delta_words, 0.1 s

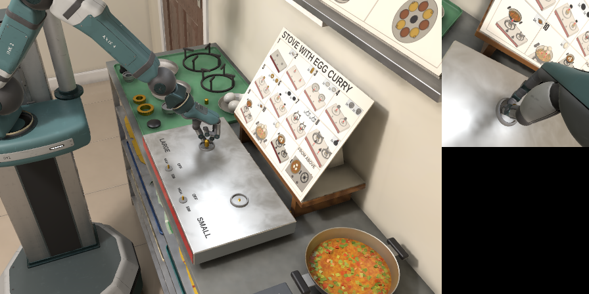R -38 803 1016, 1 100 0, 100 -1 -3, 0, tips 20 39 124, 17 55 126, 6 45 70. Base. Camera 887, 0 63 77, 100 0 0

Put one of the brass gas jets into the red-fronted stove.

R left 1 near 2 tipaway 0 open 1t499506497i500493497m500500499 B500500500
